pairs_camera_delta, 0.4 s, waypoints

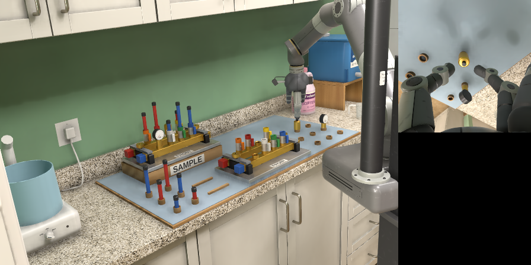R 422 -90 1818, 9 93 36, 16 -37 92, 37, tips 0 -32 176, 30 123 159, 0 29 178, -30 124 157. Camera 1502, -9 -95 -31

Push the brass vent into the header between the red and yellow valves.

position x=+2 y=+39 z=+12 rotation rx=+0.4 ry=+0.2 rz=-0.2 grip=+1 thumb thumb_x=+0 thumb_y=+1 thumb_z=+0 index index_x=+0 index_y=+3 index_z=-3 middle middle_x=+0 middle_y=+0 middle_z=+0 ring ring_x=+0 ring_y=+0 ring_z=+0
